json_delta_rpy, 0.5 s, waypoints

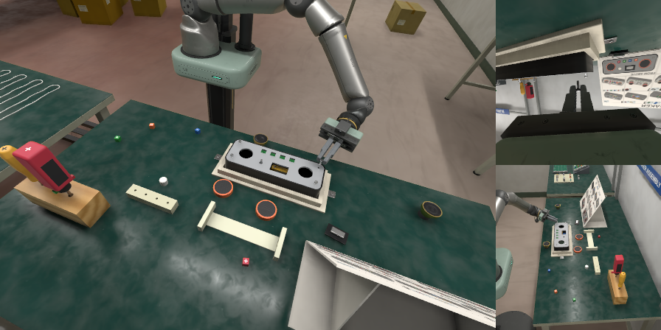R 393 566 88, 91 -30 -30, 31 95 0, 8. Base. Camera 888 486 550, -63 -18 -76, -34 94 6

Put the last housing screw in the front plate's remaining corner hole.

{"arm": {"position": {"x": 1.0, "y": -0.2, "z": -4.1}, "rotation": {"roll": -0.1, "pitch": -0.1, "yaw": 0.3}, "grip": 0.00}, "base": {"forward": 0.0, "left": -0.2, "turn_left": 0.0}}
